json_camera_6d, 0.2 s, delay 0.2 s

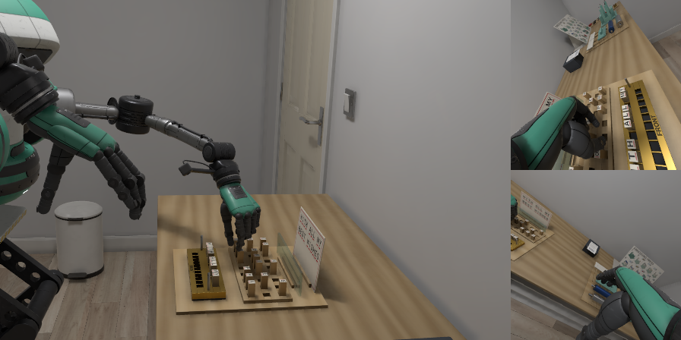R -216 46 719, -4 97 26, 99 1 11, 96, tips 15 -12 123, 21 106 124, 4 106 125, -13 107 122, -28 104 102. L -48 171 1282, -4 97 26, -57 -23 79, 9, tips 15 -30 125, 15 -64 125, 6 -43 74, -10 -40 66, -21 -39 60. Base. Camera 579, 4 -97 -26
{"right": {"position": [-0.216, 0.046, 0.719], "rotation": [-0.107, -0.262, 0.959, 0.993, 0.014, 0.115], "gripper": 0.096, "thumb": [0.015, -0.012, 0.123], "index": [0.021, 0.106, 0.124], "middle": [0.004, 0.106, 0.125], "ring": [-0.013, 0.107, 0.122], "little": [-0.028, 0.104, 0.102]}, "left": {"position": [-0.048, 0.171, 1.282], "rotation": [-0.821, 0.117, -0.559, -0.569, -0.232, 0.789], "gripper": 0.009, "thumb": [0.015, -0.030, 0.125], "index": [0.015, -0.064, 0.125], "middle": [0.006, -0.043, 0.074], "ring": [-0.010, -0.040, 0.066], "little": [-0.021, -0.039, 0.060]}, "base": [0.000, 0.000, 0.000]}

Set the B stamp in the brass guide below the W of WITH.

{"right": {"position": [-0.216, 0.047, 0.719], "rotation": [-0.107, -0.261, 0.959, 0.993, 0.014, 0.115], "gripper": 0.096, "thumb": [0.015, -0.012, 0.123], "index": [0.021, 0.106, 0.124], "middle": [0.004, 0.106, 0.125], "ring": [-0.013, 0.107, 0.122], "little": [-0.028, 0.104, 0.102]}, "left": {"position": [-0.039, 0.173, 1.313], "rotation": [-0.958, 0.038, -0.286, -0.286, -0.253, 0.924], "gripper": 0.009, "thumb": [0.015, -0.029, 0.125], "index": [0.016, -0.062, 0.125], "middle": [0.006, -0.044, 0.074], "ring": [-0.010, -0.040, 0.066], "little": [-0.021, -0.039, 0.059]}, "base": [0.000, 0.000, 0.000]}
